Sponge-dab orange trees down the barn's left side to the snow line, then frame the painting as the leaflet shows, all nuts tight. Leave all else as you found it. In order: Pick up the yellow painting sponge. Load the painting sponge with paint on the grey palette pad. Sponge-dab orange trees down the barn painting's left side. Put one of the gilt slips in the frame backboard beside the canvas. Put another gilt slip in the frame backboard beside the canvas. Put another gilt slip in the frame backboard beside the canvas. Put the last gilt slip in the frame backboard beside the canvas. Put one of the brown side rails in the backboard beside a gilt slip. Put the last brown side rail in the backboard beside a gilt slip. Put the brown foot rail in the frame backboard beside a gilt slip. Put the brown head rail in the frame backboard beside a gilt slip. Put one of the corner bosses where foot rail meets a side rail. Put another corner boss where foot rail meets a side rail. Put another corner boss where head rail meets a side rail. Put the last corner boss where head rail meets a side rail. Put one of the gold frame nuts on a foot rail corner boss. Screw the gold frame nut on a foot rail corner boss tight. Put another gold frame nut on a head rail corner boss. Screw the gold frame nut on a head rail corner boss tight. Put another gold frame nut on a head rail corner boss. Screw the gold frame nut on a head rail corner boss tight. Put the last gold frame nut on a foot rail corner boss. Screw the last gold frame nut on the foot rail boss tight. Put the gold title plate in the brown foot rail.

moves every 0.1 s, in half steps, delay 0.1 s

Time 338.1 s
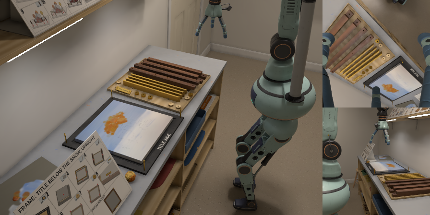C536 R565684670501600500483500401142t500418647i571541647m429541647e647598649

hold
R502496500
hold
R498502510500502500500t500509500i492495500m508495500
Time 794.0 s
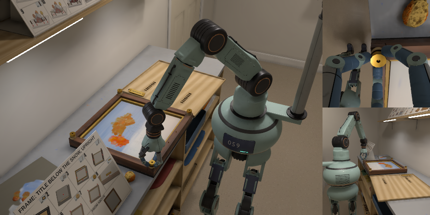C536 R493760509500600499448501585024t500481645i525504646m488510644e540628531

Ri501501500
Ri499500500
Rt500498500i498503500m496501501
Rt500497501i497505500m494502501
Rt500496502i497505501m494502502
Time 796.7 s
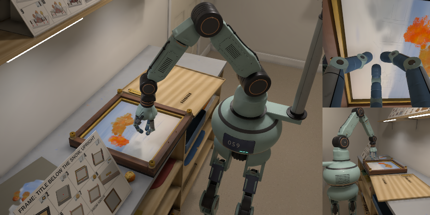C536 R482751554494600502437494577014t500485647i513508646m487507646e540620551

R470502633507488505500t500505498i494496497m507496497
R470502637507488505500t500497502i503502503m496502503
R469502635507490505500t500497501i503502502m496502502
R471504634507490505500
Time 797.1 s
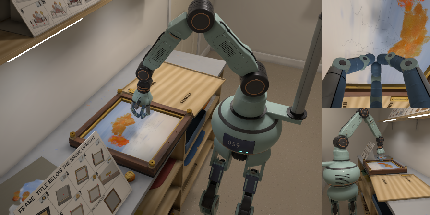C536 R475752583490599505431489571006t500488646i510506646m491505645e536622565

R469502635507488505500
R469502635507488505500
R469502635508488507500
R470502633508490507500
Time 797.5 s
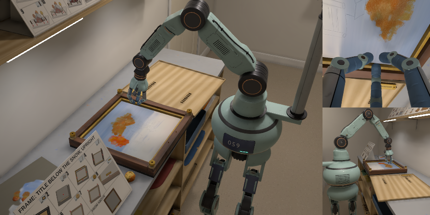C536 R469752612486599508425484565012t500486646i512507647m487507647e532627581

R469502635507490505500
R470502633507488505500
R469502635507488505500
R471502630507490505500
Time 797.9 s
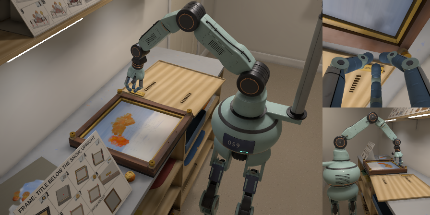C536 R462753642481598511421478557013t500486646i512507647m487507647e530635596

R471502623507490505500
R478502601507492505500
R486502569506494503500
R491500537
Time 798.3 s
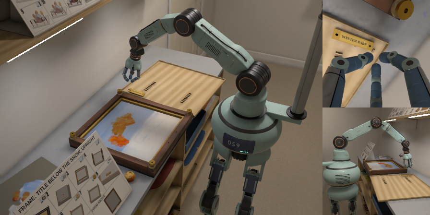C536 R457753667478597513418474550013t500486646i512507647m487507647e528646610

hold
hold
hold
R488524507497506504500
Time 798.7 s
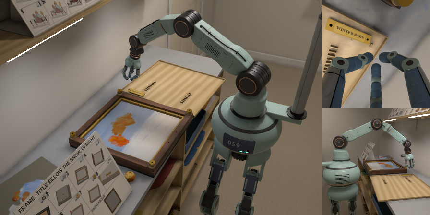C536 R456753669477596514417473549013t500486646i512507647m487507647e528649613

R476552515497514506500
R473570517498516508500
R475572513498514508500
R486558508
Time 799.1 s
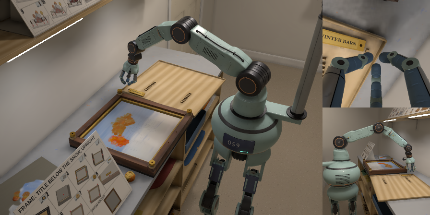C536 R450767673474596514424471559013t500486646i512507647m487507647e524662617

R495536503501504502500
R500518500501502502500
hold
R500500500
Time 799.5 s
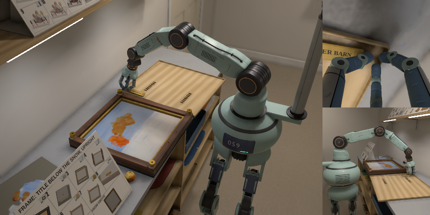C536 R450772673473595515426470560013t500486646i512507647m487507647e523665617

hold
R502500499
R511500496
R520500491
R522498490
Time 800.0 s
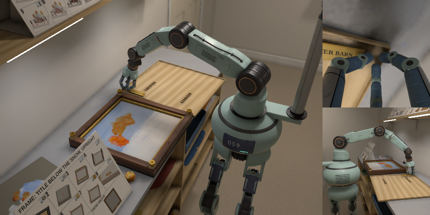C536 R451772673473595515426470560013t500486646i512507647m487507647e524664617

R523500488
R523500488
R523502488
R523504488
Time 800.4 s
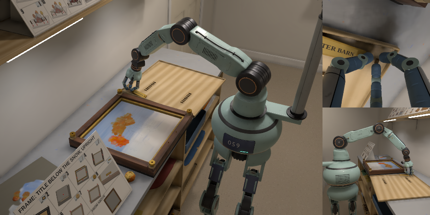C536 R456772670473595515426470560012t500486646i512507647m487507647e525659616

R523504488
R523502488
R521500488
R524502489
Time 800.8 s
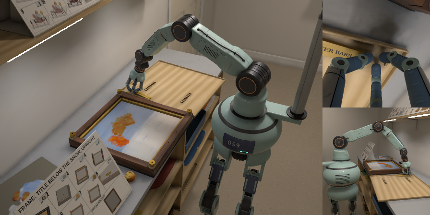C536 R461772667473595515426469560012t500486646i512507647m487507647e527655615

R525502491
R525500491
R525500491
R526500493
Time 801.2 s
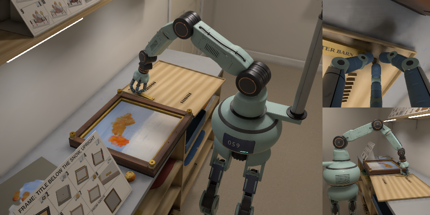C536 R466772665473595515426469560012t500486646i512507647m487507647e528651614

R526500493
R526500493
R524500494
R524500494
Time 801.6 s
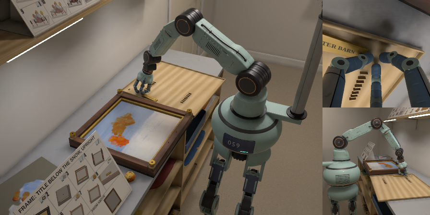C536 R472772663473595515426470560012t500486646i512507647m487507647e530647614

R527502495
R527500495
R524500494
R513500495
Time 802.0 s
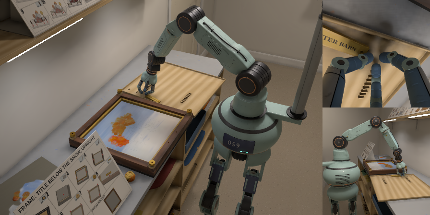C536 R478772662473595515426470560012t500486646i512507647m487507647e532645614

R504500498
hold
hold
R506472499499492494500
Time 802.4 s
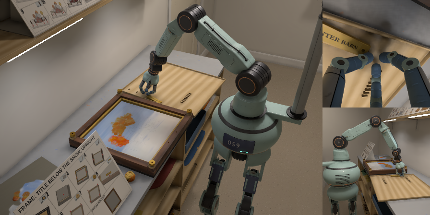C536 R479772661473595515426470560012t500486646i512507647m487507647e533644614

R514442497498482488500
R535424490495464475500
R556420485491446462500
R555432488489450463500
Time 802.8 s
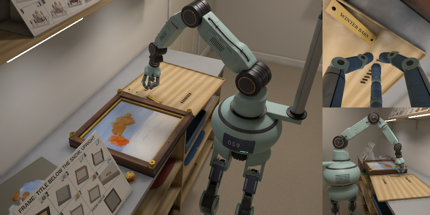C536 R485759659484598508412482543013t500486646i512507647m487507647e537637611

R541450491490462474500
R522472495494478485500
hold
hold
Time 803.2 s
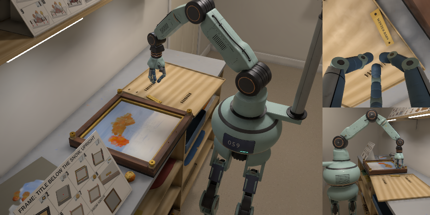C536 R493750658499600501402499521013t500486646i512507647m487507647e540632610

hold
R499520489t500494500i506503500m495503500
R497540479499502498500t500489500i510506500m490506500
R495562471499504498500t500490500i509505500
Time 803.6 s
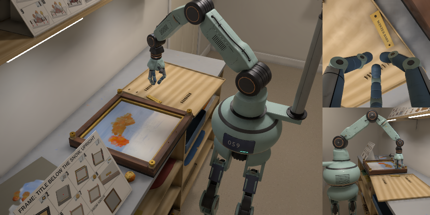C536 R493753656500600500402500521019t500482646i515509647m485508647e539632610

R494574469500504500500
R497570474
R499556485501502502500
R500538496
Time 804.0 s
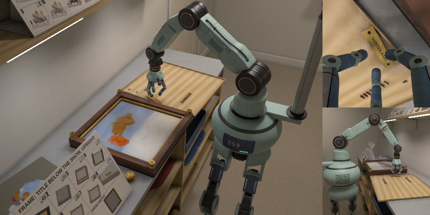C536 R492768650501600500403501524035t500474646i522513647m478513647e534639610

R500524500
R500514500
hold
hold
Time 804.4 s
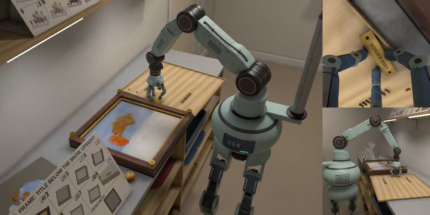C536 R492773650500600500403500524035t500474646i521512646m477513647e532643611

Ri502501501
hold
R500502500
Ri503501501
R501502502
R504502503
R505502504i503501501
R507500508i503501501
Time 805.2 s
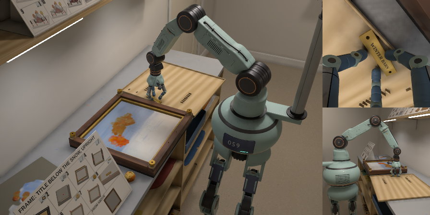C536 R493773650500600500403500524035t500474646i522513646m477513647e532643612

R510500510
R511502512i500501500
R511502512i499500500
R510502510i498499499
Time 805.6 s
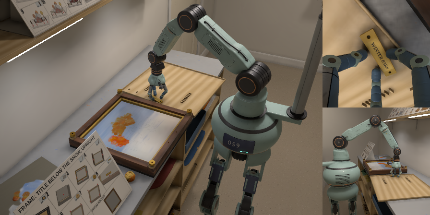C536 R495773652500600500403500524037t500474646i524514647m477513647e533643613

R510502510
R510502510
R511502512
R511502512
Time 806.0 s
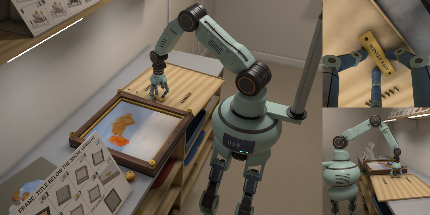C536 R497774655500600500403500524036t500474646i523513646m477513647e534643615

R510502510
hold
hold
hold
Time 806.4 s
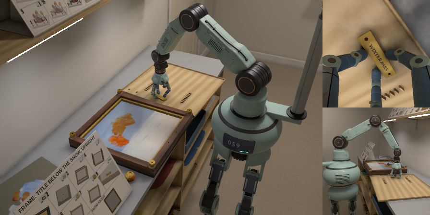C536 R499774657500600500403500524036t500474646i523513646m477513647e535643616

R500476500
R500450500
R500424500
R500410500497502499500
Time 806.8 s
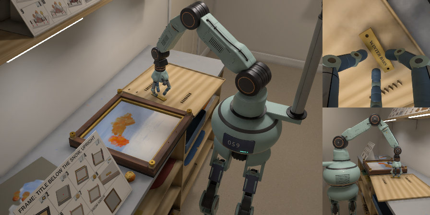C536 R499768657500600500403500524036t500474646i522513646m477513647e536639615

R500418500
R501440502
R500470500
R500490500
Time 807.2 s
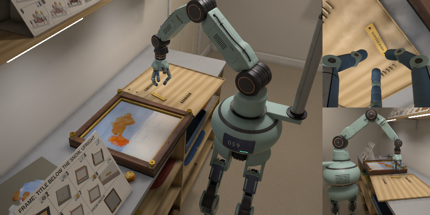C536 R499751657500600500403500525036t500474646i522513646m477513647e542630610

hold
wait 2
Rt500492503i507504503m493504503
Rt500477505i522513505m478513505
Rt500460503i537522503m462522502
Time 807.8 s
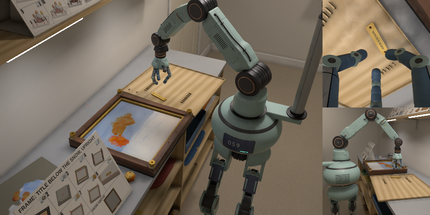C536 R499750657500600499403500525039t500472647i524514647m476514647e542630610

Rt500458498i537522498m461523497
Rt500469496i528516495m473516495
Rt500484496
Rt500493498
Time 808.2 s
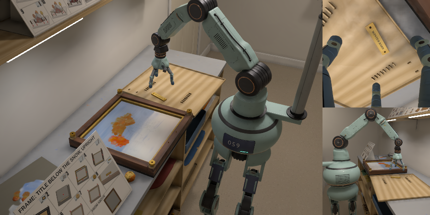C536 R499750657500600499403500525135t500425649i565538649m434538649e542630610

Ri502501499
hold
R500500500500498500500t500506500i495497500m505497500
R497502499500488500500t500513500i490494500m510494500
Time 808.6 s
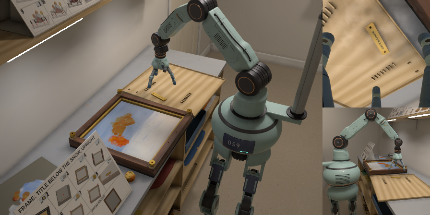C536 R499750657500600499403500525142t500417647i571541647m430541647e542630610

R496502497500478500500i491494499m509495499
R498504496500464500500t500509499i491495499m508495499
R497504495500452500500t500506499i491495499m509495499
R495504496500446500500t500505500i490494500m510494500
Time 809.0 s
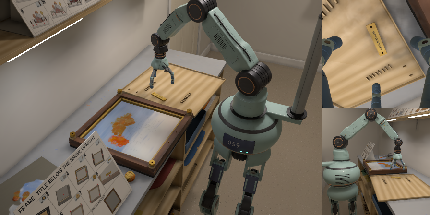C536 R498751656500600499400500508121t500431647i559534647m441534647e542630610

R495506496500442500500t500506500i489494500m510494500
R495506496500442500500t500507500i489494500m511494500
R495504496500444500500t500508500i489494500m510494500
R495504496500446500500t500508500i489494497m510494498
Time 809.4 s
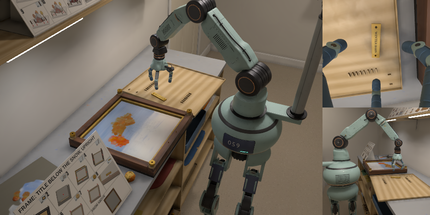C536 R497752655501600499406500466096t500439647i546527646m453527647e541631609

R495506496500448500500t500508500i490494493m510494493
R497504495500458500500t500509500i489493488m510494490
R498502496500472500500t500509500i493496492m510494489
R499502498500484500500t500512493i496498494m504498494
